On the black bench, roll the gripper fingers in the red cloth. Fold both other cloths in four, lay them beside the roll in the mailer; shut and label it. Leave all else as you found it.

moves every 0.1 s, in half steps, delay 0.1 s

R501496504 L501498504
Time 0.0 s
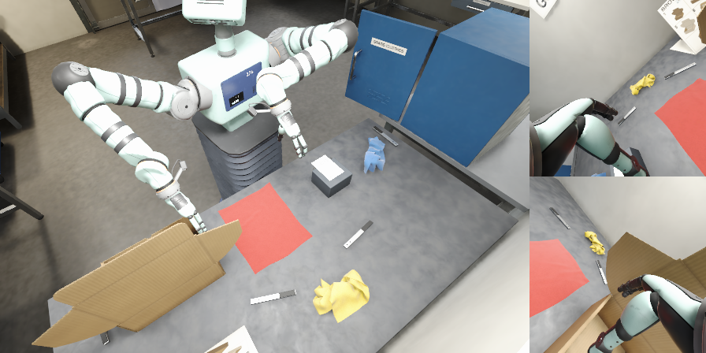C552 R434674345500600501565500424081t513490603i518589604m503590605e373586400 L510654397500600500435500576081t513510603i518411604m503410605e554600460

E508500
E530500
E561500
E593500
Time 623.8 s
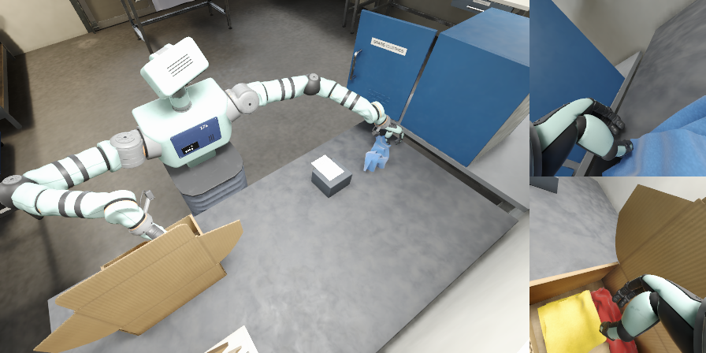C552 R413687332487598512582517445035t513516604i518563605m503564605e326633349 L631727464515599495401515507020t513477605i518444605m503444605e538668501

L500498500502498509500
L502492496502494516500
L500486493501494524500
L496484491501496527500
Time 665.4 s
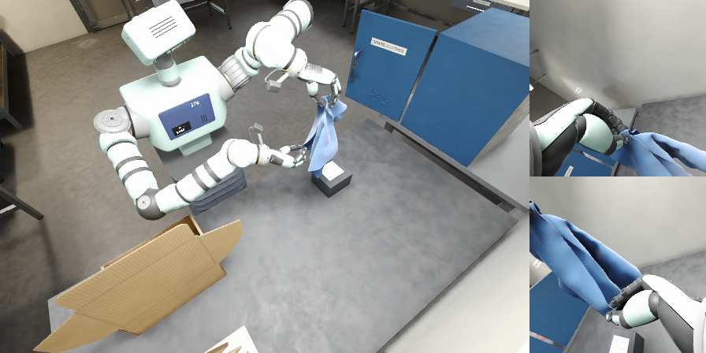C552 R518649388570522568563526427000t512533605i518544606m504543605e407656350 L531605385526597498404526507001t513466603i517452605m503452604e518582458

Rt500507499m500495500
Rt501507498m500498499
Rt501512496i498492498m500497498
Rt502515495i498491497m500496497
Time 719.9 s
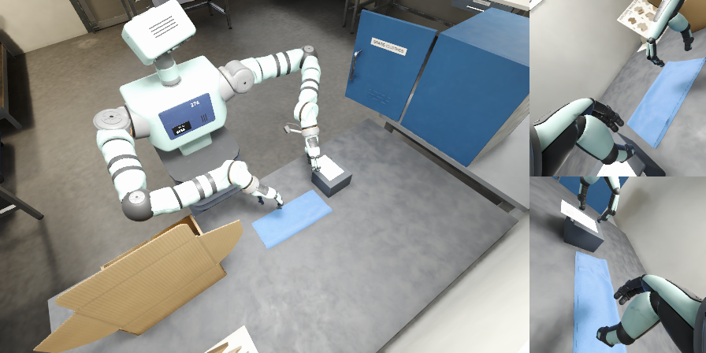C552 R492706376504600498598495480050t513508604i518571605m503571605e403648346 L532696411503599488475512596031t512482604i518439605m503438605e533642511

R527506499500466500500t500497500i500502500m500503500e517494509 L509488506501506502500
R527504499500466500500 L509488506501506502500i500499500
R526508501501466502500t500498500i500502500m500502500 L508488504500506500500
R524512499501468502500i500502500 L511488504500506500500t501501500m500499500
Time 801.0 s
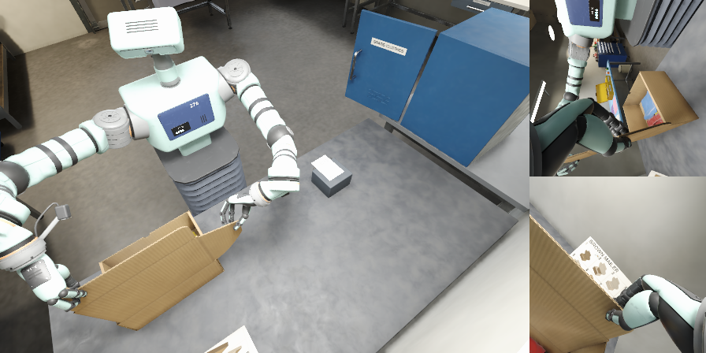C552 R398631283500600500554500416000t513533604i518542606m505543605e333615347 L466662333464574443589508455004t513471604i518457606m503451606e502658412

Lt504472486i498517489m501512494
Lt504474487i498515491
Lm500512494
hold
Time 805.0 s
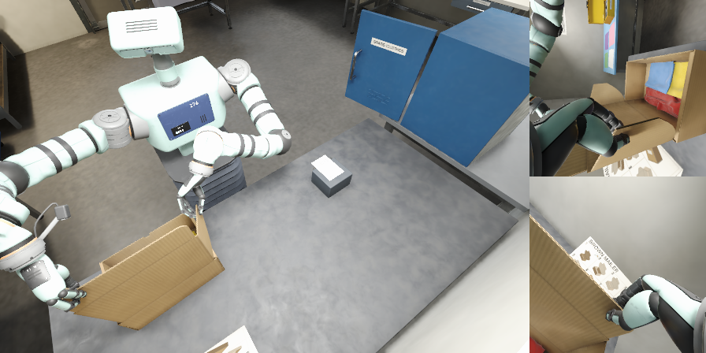C552 R398631283500600500554500416000t513533604i518542606m505543605e333615347 L441659342524577441592502540000t514467603i517458604m503456604e501662413

hold
hold
R497496506492500497500 Lt504476488m500507496
R495496509487500492500
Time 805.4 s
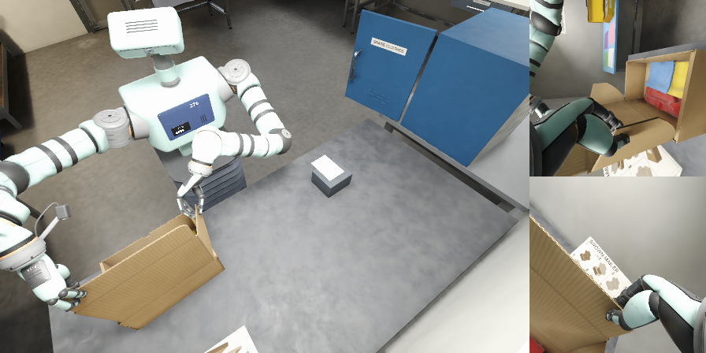C552 R398631283501600499554499416000t513533604i518542606m505543605e331615348 L441659342524577441592502540000t514467603i517458604m503456604e501662413

R492498515483500490500
R492498517481500488500
R492500519480500486500
R492502519478500485500
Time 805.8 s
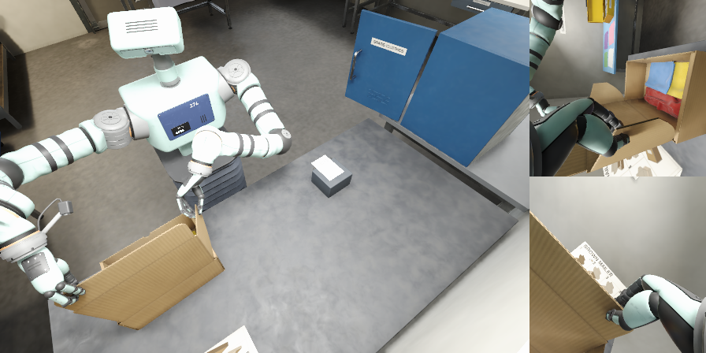C552 R396631285509599486553483417000t513533604i518542606m505543605e322616353 L440659342524577441592502540000t514467603i517458604m502455604e501662413

R489504521477500487500
R489506521479500487500m499489493
R492508519481498488500t504526487
R492510519481498488500
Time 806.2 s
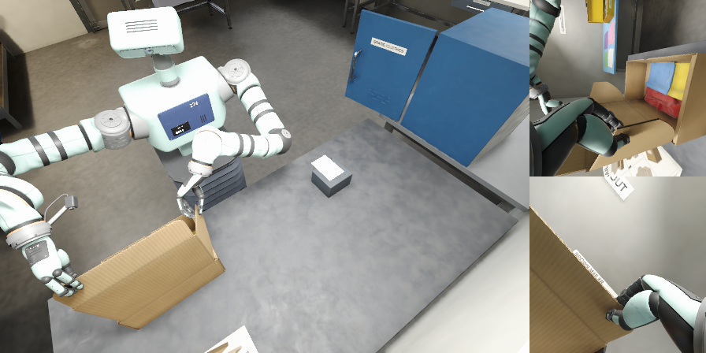C552 R394631288519593469550464422000t513534604i518543606m506543605e314614362 L440659342524577441592502540000t514467603i517458604m502455604e501662413

R492514519483500488500m498486491
R492516517483500488500
R494520515483500490500 Lt503476488m502506497
R494522513485500490500i497480489m500490494
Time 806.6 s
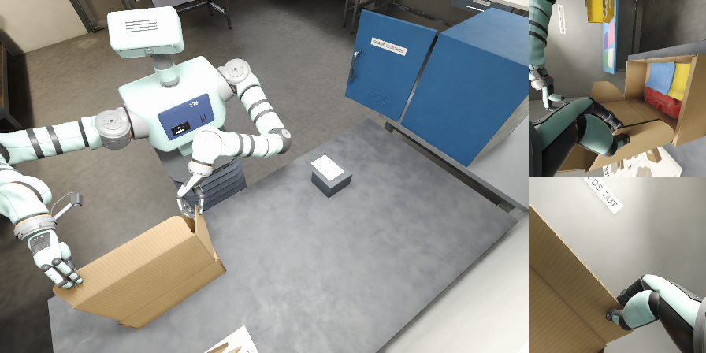C552 R392632291528586457546449428000t513534604i518543606m504543605e308611370 L441659343524577441592502540000t514467603i517458604m502455604e501663413

R493524511485500490500t504527486i498479489m501490495
R493526511485500490500 Lt502476488m500508495
R493526509487500490500
R495524507489500493500
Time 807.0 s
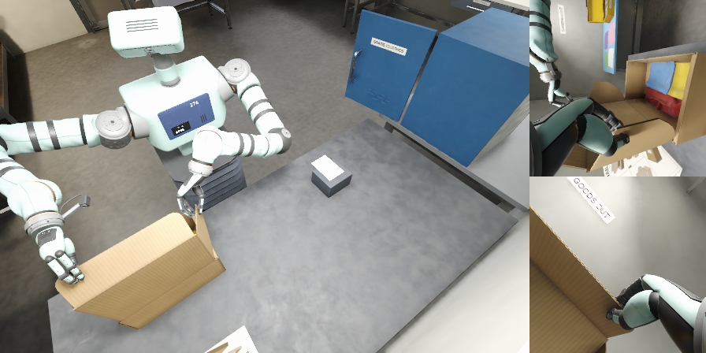C552 R391635294534577446542437435000t513535604i518544606m507544605e306609376 L441659343524577441592502540000t513467603i517457604m503455604e500662413

R497520506 Lm501507496
R497518506
R498514504500500500500
R498510502
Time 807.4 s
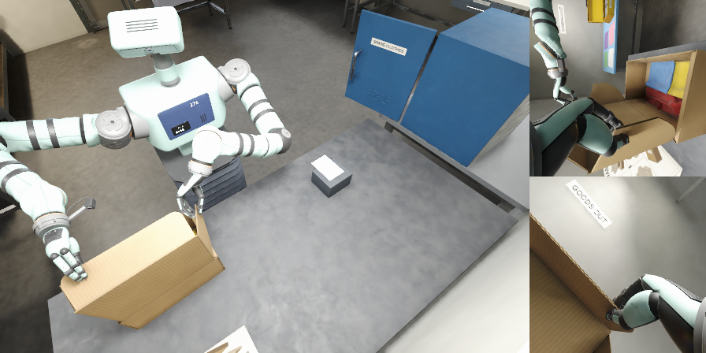C552 R390638295536574443540433438000t514533604i517543606m507544605e305609377 L441659343524577441592502540000t513467603i517457604m502455604e500662413

R500508500
Rt504528484i498480489m497489493
hold
hold
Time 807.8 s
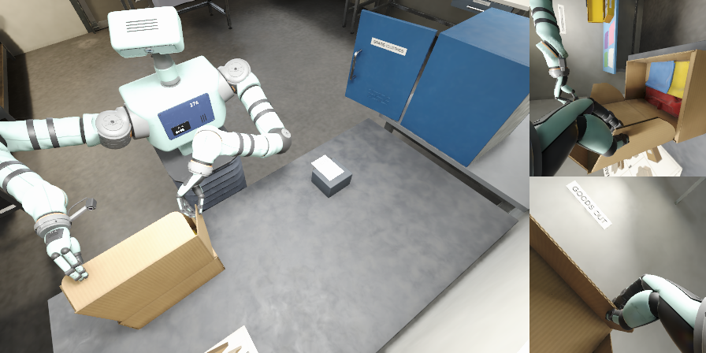C552 R390638295537573443540432439000t513533604i518543606m506544605e305609377 L441659343524577441592502540000t513467603i517457604m503455604e500662413

Rt502515494i499489496m498493497
Rt500500501i499500500m501500500
Rt500499500i499501500m501501500
Rt500498500i500503500m502502500
Ri500503500m501502500
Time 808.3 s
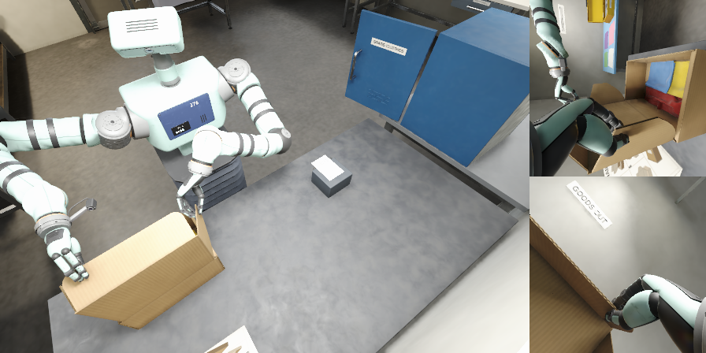C552 R390639295537574443540432438001t513531605i518544606m507545605e305609377 L441659343524577441592502540000t513467603i517457604m503455604e500662413

R500504500502500500500t500498499i500503499m501503500
R500502500t500492500i500512498m499509500
Rt499493500i500512497m497510500
Ri500511497m498506500
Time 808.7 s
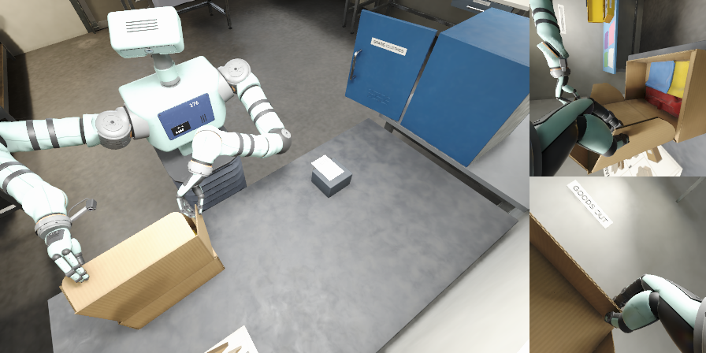C552 R390639295537574444540433438012t513527604i518551605m507552605e305609377 L440659342524577441592502540000t513467603i517457604m503455604e501662413

Ri500506498m497502500
Rm497498500
Ri500499501
Ri500496502m498496499
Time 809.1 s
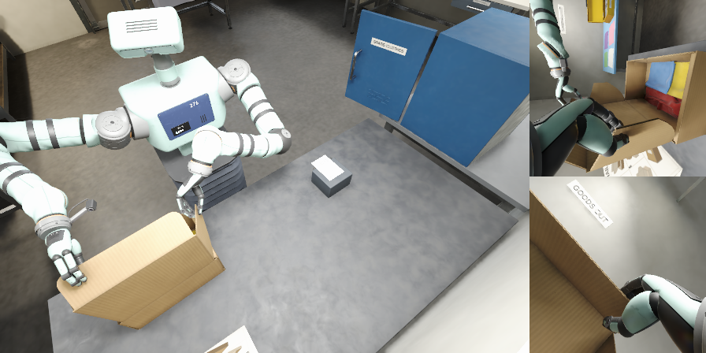C552 R390639295537574444541433438023t513524604i518560603m504559606e305609377 L440659342524577441592502540000t513467603i517458604m503455604e501662413

Ri500495502m499495499
Ri500495501
Rt500498500i500498500m500498499
R498500504m500499499
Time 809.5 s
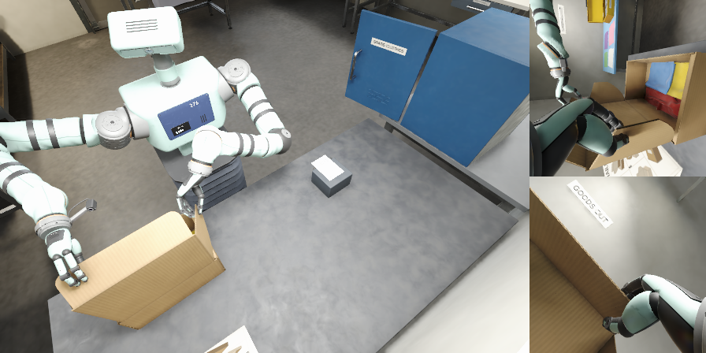C552 R390639295537574444541433438020t512523604i518557605m502556605e305609377 L440659342524577441592502540000t513467603i517458604m503455604e501662413

R497504506m500499499
R497508510t500496500i500503500m500502499
R495510511t500499500i500501500m500500499
R493512511t500494500i500505500m501505500
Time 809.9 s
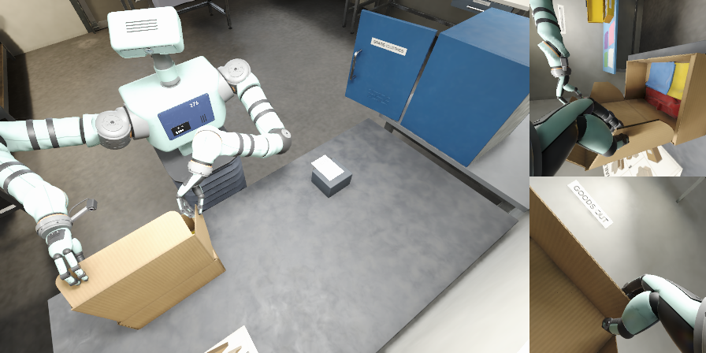C552 R389640296537574444540433438024t512521604i518558605m502558605e305609378 L440659342524577441592502540000t513467603i517458604m503455604e501662413

R493514511t500499500i500501500m501501500
R494516513t500493500i499506499m501506500
R495518511t500498500i499501499m501501500
R495520511t501493500i499505499m501505500
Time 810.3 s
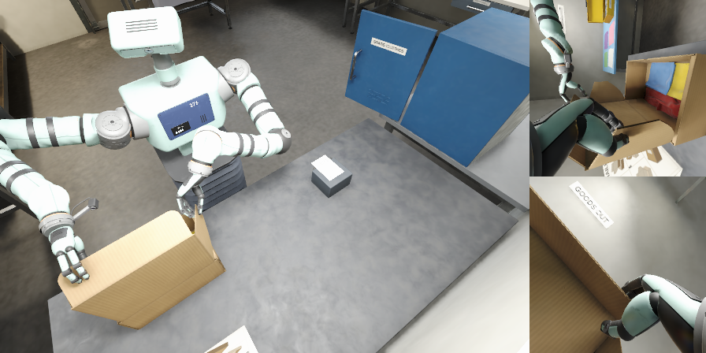C552 R388643298537574444540433438038t512516604i518567605m502567605e304608380 L440659342524577441592502540000t513467603i517458604m503455604e501662413

R495520511t501497500i500501500m502501500
R497520510t500492500i500504500m502505500
R497522508t500497500i500499500m502500500
R497520508t500493500i500502500m501503500
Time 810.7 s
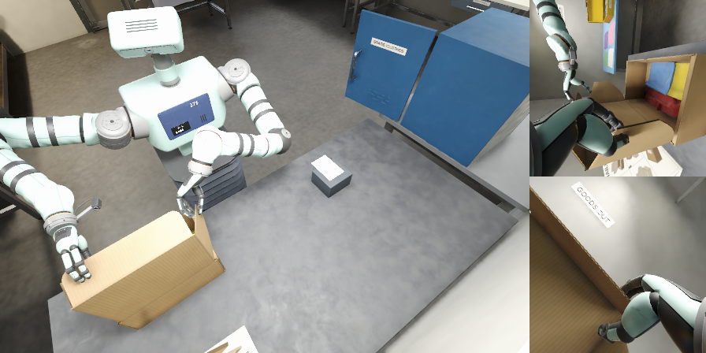C552 R387647300537574443540432438052t513511604i517575605m504575605e304609380 L441659342524577441592502540000t513467603i517458604m503455604e501662413

R497518508
R497514506i500499501m501499501
R500510504i500496501
Ri500494501m501495501
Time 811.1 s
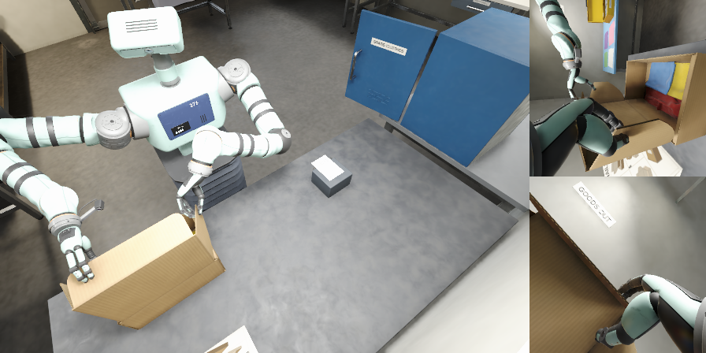C552 R386650302537574443540432438061t513506604i518580605m504579605e303609381 L441659342524577441592502540000t513467603i517457604m503455604e501662413

Ri500492501m500493500
Ri500491501m500492500
Ri500491501m500492500
Ri500492500m500492500
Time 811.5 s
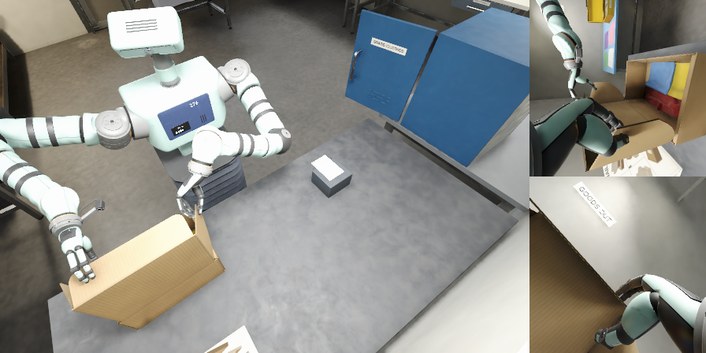C552 R386650302537574443540432438060t513505604i518577605m504577605e303609381 L440659342524577441592502540000t513467603i517457604m503455604e501662413

Ri500492500
Rm501493500
hold
Rm501494500 Lt502477488
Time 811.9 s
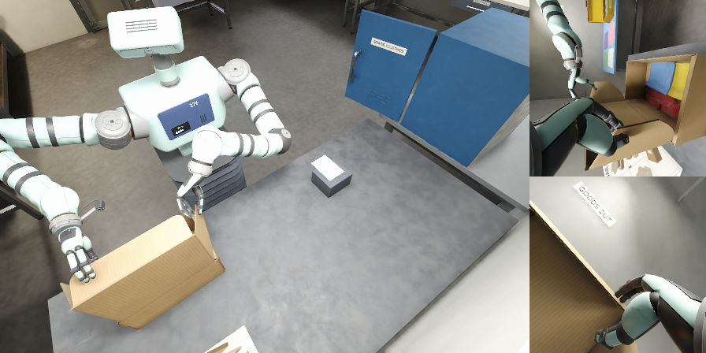C552 R386650302537574444540433438056t513505604i518573605m503574605e303609381 L440659342524577441592502540000t513467603i517458604m503455604e501662413

hold
hold
R500504502
R500508502
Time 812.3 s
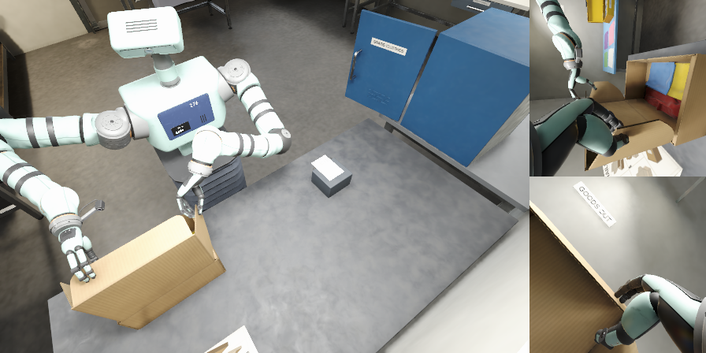C552 R386651302537574444540433438055t513505604i518573605m504574605e303609381 L440659342524577441592502540000t513467603i517458604m503455604e501662413

R502510500
R502512500
R502514500
R504514498i499497500m500494499
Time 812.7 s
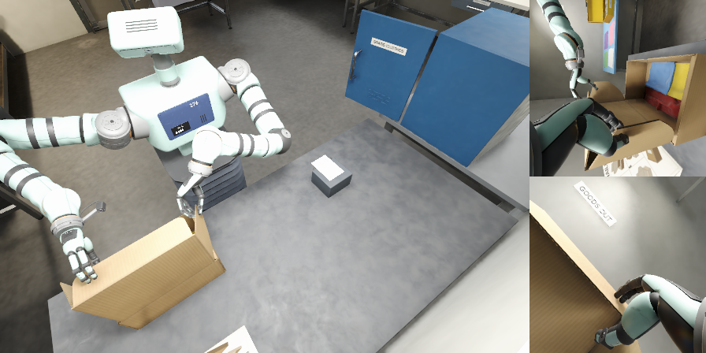C552 R386652301537574443540432438055t513505604i518572605m504574605e304610379 L441659342524577441592502540000t512467603i517458604m503455604e501662413

R504516496
R502516496i500498500
R502514496i500498500
R502510496i500498500
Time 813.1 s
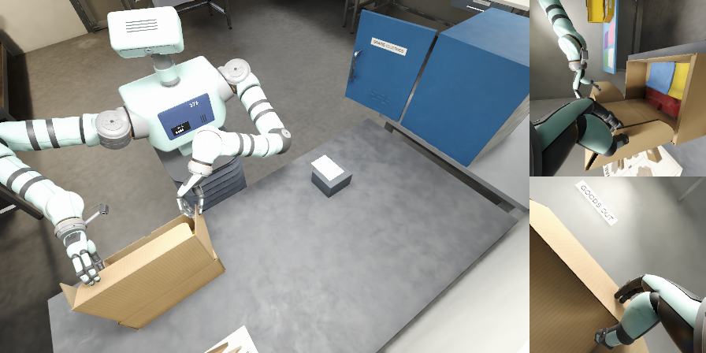C552 R387655301537574444540432438054t513505604i517572605m504572605e304611377 L441659342524577441592502540000t512467603i517458604m503455604e501662413

R502508496i500499500m500496500
R500506498
Rm500497500
R500502500i500499500m500498501
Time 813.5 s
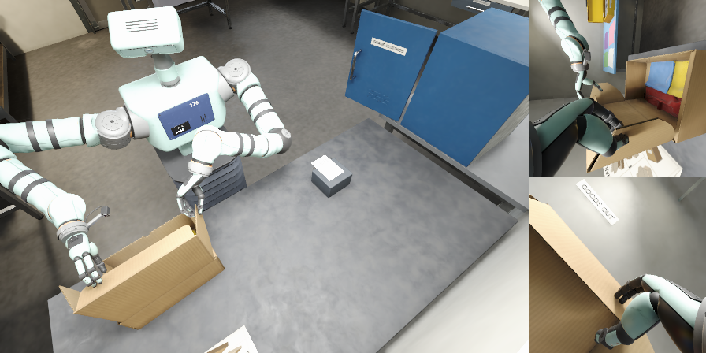C552 R387656300537574444540433438054t513505604i517572605m504572605e305611377 L441659342524577441592502540000t512467603i517457604m503455604e501662413

hold
Rm500498501 Li499517491m501506497
Ri500501500
Ri500502500m500497500
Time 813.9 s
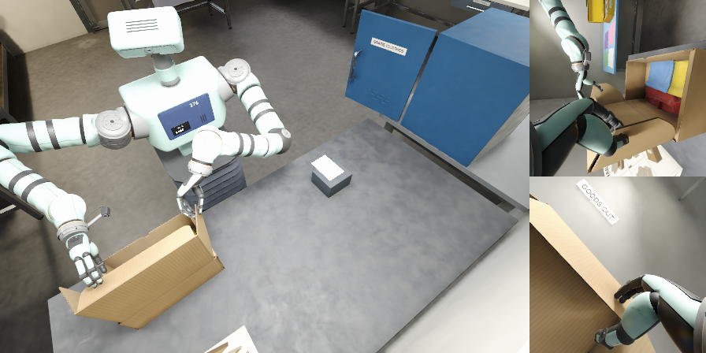C552 R387657300537574444540433438055t513505604i517573605m504574606e305611376 L441659343524577441592502540000t512467603i517457605m503455604e501662413

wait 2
R500494500
R500488500
R500478498
R500468498
